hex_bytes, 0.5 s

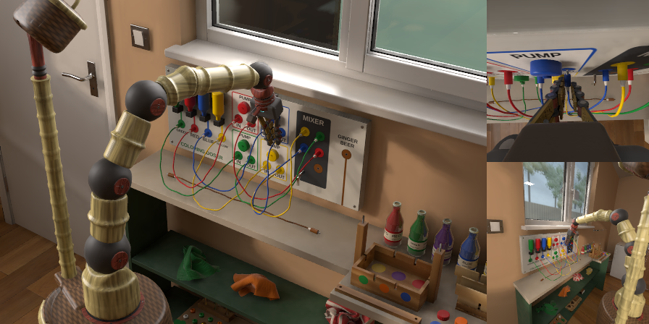R 106 1097 2057, 20 93 30, 82 0 -57, 13. Base. Camera 1346, 0 50 87, 100 0 0

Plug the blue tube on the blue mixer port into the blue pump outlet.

86580D7D27FE8CE7FFEA6800800800
